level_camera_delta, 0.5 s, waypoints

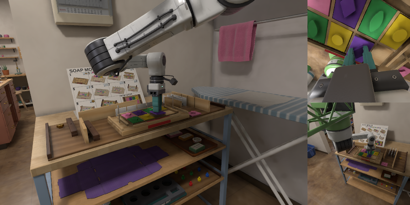R 5 252 814, -4 100 -9, 39 10 92, 23. Base. Camera 1162, -1 26 97, 100 5 0

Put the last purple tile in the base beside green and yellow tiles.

R501508502503501498477 B500500500
